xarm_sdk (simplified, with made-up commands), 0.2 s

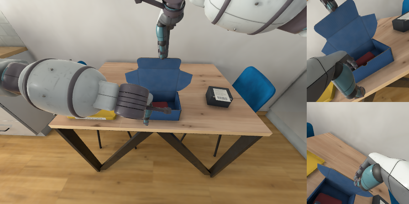R 765 0 1073, 2 1 -100, 100 2 2, 0, tips 21 50 153, 30 63 154, 7 58 150. L 617 60 835, 10 0 -99, -99 -3 -10, 62, tips 22 -17 153, 30 -99 155, 5 -99 154. Base. Head 4 42. Camera 256 5 1244, 74 5 -67, 7 -100 0
right.set_servo_cartesian([765.5, 0.1, 1073.4, 179.0, -0.3, 91.0])
right.set_gripper_position(0)
right.move_thumb(21.2, 49.7, 152.9)
right.move_index(29.8, 63.0, 154.0)
right.move_middle(6.5, 57.7, 150.3)
left.set_servo_cartesian([617.2, 60.1, 834.5, -174.0, -0.1, -88.3])
left.set_gripper_position(444)
left.move_thumb(21.6, -16.6, 153.1)
left.move_index(29.6, -99.2, 154.6)
left.move_middle(5.3, -99.1, 154.2)
base.move(0.0, 0.0, 0.0)
head.move(3.9, 41.9)

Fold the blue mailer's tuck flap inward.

right.set_servo_cartesian([742.2, -0.5, 1044.4, 179.6, -0.3, 91.0])
right.set_gripper_position(4)
right.move_thumb(26.2, 84.7, 135.9)
right.move_index(28.8, 41.0, 143.1)
right.move_middle(6.5, 52.7, 148.3)
left.set_servo_cartesian([619.3, 60.3, 833.3, -174.1, -0.1, -88.3])
left.set_gripper_position(441)
left.move_thumb(21.4, -16.8, 153.1)
left.move_index(29.5, -100.0, 154.6)
left.move_middle(6.3, -99.1, 154.2)
base.move(0.2, 0.1, 0.0)
